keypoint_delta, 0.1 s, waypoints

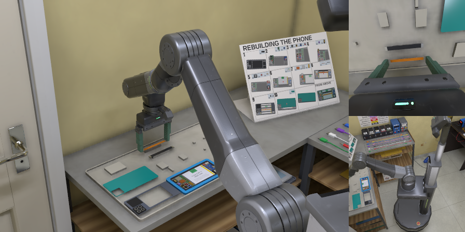R -61 831 1323, -1 100 0, -77 0 -64, 103. Base. Camera 866, 1 48 88, 100 -1 0

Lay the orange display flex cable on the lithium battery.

R527494473496499497504499502 B500500500
